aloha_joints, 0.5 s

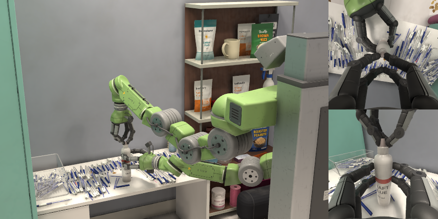R joints -52 34 18 43 113 23 -35, 627 382 116, 82 57 -8, 57 -82 1, 34, tips 19 -24 146, 18 26 146, -18 25 146, -18 -24 146. L joints 19 65 33 17 64 -151 -35, 655 392 188, 1 -1 -100, -19 98 -2, 5, tips 20 7 144, 18 -14 147, -18 -4 146, -18 5 145. Torso joints 175. Camera -1031 901 867, 88 -37 -29, -39 -92 -1
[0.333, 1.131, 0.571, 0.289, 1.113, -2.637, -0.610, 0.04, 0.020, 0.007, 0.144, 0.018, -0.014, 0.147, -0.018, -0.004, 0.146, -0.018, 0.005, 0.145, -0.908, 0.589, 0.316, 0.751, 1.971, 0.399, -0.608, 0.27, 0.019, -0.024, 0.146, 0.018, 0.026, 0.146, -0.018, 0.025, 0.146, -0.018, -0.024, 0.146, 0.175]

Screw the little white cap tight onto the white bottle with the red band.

[0.322, 1.079, 0.554, 0.353, 1.101, -2.647, -0.734, 0.00, 0.018, -0.021, 0.126, 0.018, 0.032, 0.112, -0.018, 0.039, 0.109, -0.018, -0.038, 0.110, -0.904, 0.594, 0.324, 0.737, 1.992, 0.391, -0.622, 0.15, 0.019, 0.010, 0.129, 0.017, -0.022, 0.118, -0.018, -0.021, 0.120, -0.018, 0.022, 0.119, 0.174]
